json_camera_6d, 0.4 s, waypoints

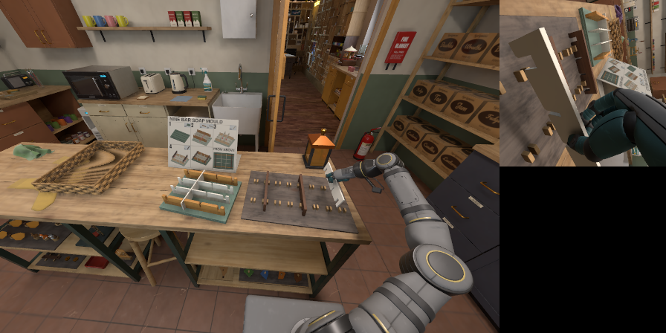R 372 63 738, 7 36 93, -99 -9 11, 1, tips 14 33 103, 18 47 102, 3 46 100. Base. Head 5 39. Camera 646, 0 -78 -63
{"arm": {"position": [0.372, 0.063, 0.738], "rotation": [-0.123, 0.928, -0.352, -0.990, -0.091, 0.106], "gripper": 0.001, "thumb": [0.014, 0.033, 0.103], "index": [0.018, 0.047, 0.102], "middle": [0.003, 0.046, 0.100]}, "base": [0.000, 0.000, 0.000], "head": [0.080, 0.680]}

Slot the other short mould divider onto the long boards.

{"arm": {"position": [0.217, 0.059, 0.741], "rotation": [-0.130, 0.922, -0.365, -0.981, -0.066, 0.184], "gripper": 0.000, "thumb": [0.014, 0.038, 0.101], "index": [0.018, 0.044, 0.101], "middle": [0.004, 0.044, 0.099]}, "base": [0.000, 0.000, 0.000], "head": [0.077, 0.680]}
